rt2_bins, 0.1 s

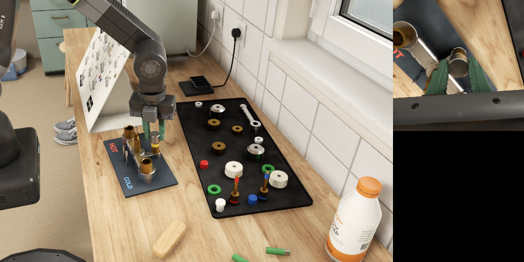R 484 -98 86, 5 9 -99, 90 -43 0, 28. Base. Camera 299 -918 670, 29 78 -56, 95 -32 4

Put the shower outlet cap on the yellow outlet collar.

0 128 128 125 128 128 128 255 128 128 128
